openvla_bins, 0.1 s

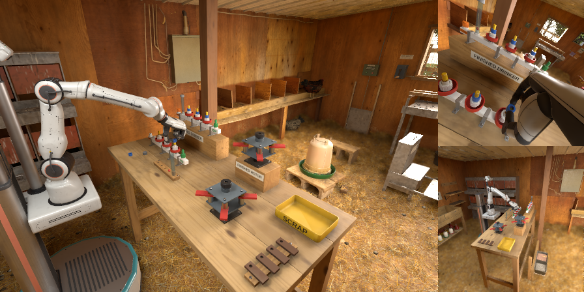R -260 -26 1352, -8 83 55, 78 -29 56, 7, tips 25 46 155, 25 85 156, 9 64 89, -14 61 79, -31 60 72. Base. Camera 1522, 0 -91 -41

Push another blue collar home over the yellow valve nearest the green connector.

128 131 130 130 128 126 0 128 128 128 128 128 128 128 128 128 128 128 128 128 128 128 128 128 128
